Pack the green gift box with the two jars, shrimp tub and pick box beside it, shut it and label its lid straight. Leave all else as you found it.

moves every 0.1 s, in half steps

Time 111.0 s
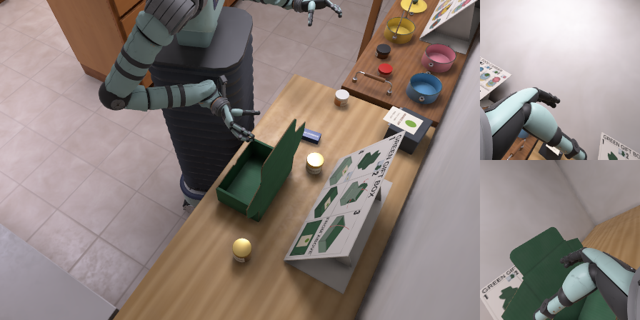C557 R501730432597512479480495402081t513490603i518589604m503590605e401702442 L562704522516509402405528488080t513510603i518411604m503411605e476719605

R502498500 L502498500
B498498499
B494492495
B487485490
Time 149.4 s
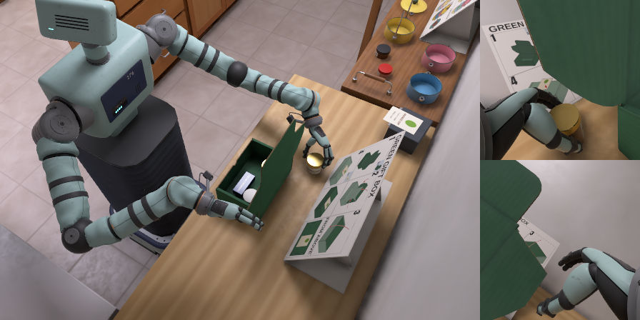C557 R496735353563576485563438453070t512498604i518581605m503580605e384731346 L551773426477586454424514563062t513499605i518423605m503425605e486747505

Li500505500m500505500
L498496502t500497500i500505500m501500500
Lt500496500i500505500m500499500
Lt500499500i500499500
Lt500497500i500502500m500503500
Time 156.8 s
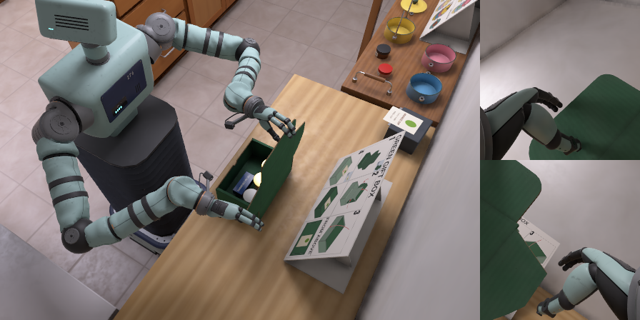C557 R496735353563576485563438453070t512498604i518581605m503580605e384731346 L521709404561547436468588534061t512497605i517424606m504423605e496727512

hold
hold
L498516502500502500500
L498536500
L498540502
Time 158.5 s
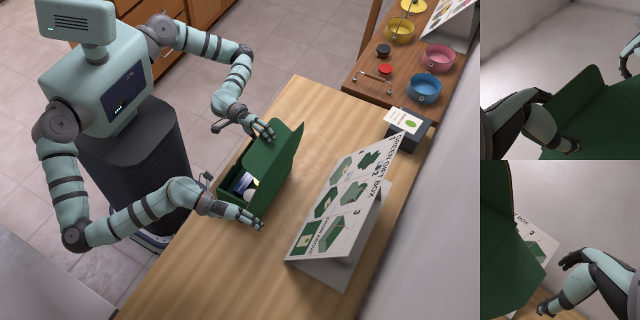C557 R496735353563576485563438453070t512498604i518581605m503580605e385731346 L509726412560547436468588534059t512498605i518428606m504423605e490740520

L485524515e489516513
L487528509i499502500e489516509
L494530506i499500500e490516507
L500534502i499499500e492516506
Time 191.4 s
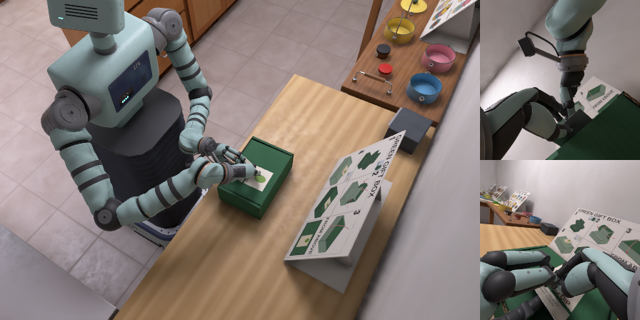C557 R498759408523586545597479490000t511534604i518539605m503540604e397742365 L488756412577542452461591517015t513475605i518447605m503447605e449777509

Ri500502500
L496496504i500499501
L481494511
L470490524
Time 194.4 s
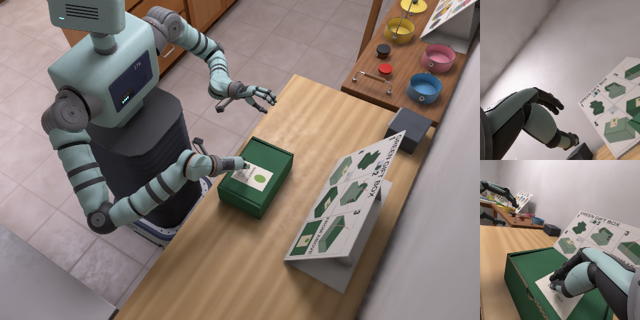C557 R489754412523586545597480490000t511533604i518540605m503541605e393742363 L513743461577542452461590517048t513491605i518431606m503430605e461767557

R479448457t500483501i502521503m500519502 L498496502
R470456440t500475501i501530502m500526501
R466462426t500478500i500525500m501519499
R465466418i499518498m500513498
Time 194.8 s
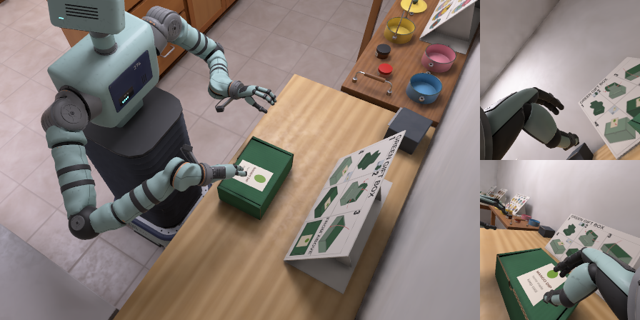C557 R483745398523586545597479490042t511511605i519566608m503565606e385734356 L513742461577542452461591517048t513491605i518431606m503430605e461767557

R465468418t501495499i499510497m500506499e451474477
R467468420i499503498m500504500
R467466422
R465466422
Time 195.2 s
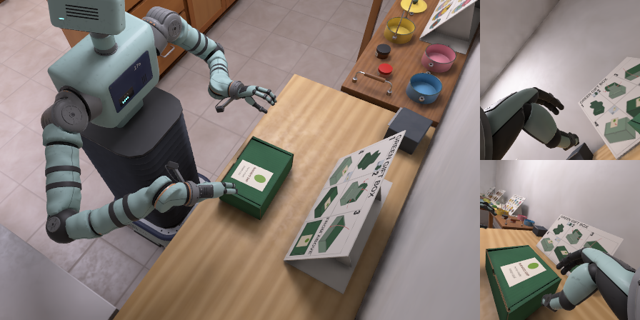C557 R476739380523586545597479490049t512508604i518571606m503570605e374728351 L513742461577542452461591517048t513491605i518431606m503430605e461767557

R466468426i500499500
R473474442
R482484461
R491490479
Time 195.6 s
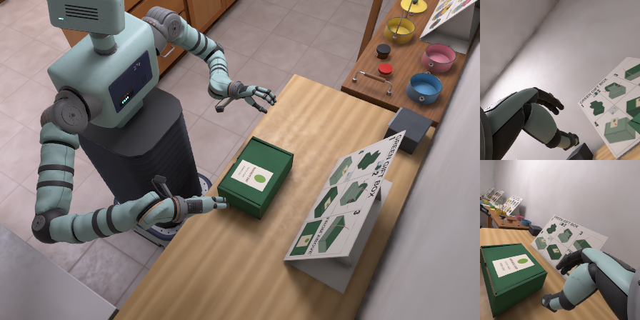C557 R471734368523586545597479490049t512508604i518570606m503570605e368723350 L513742461577542452461591517048t513491605i518431606m503430605e461767557

hold
hold
hold
hold
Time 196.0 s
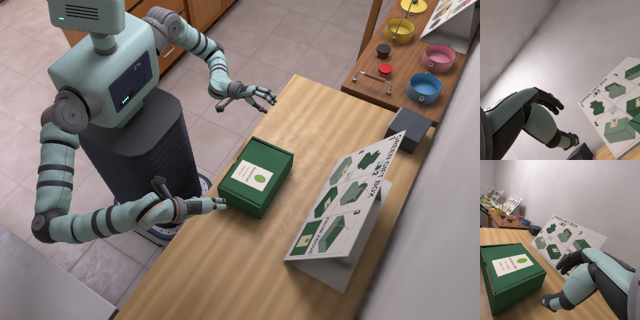C557 R471734368523586545597480490049t512508604i518570606m503570605e368723350 L513742461577542452461591517048t513491605i518431606m503430605e461767557

hold
hold
hold
hold
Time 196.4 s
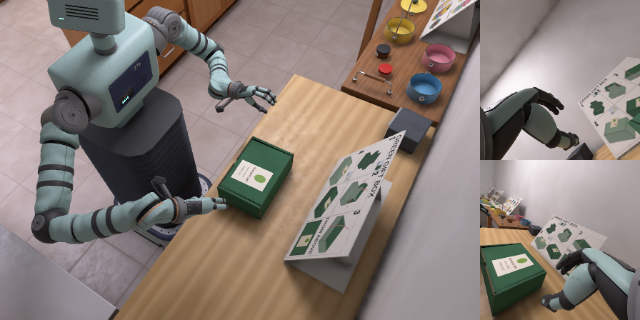C557 R471734368523586545597480490049t512508604i518570606m503570605e368723350 L513742461577542452461591517048t513491605i518431606m503430605e461767557

done
